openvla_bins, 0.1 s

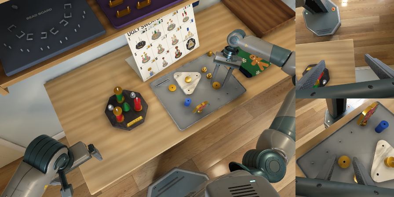R 380 -82 1151, -13 77 62, -95 -27 15, 52. L -224 234 711, 1 42 91, -84 50 -23, 128. Base. Camera 1054, -1 -42 -91

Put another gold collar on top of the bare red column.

128 129 130 128 128 128 104 128 128 128 128 128 128 255 128 128 128
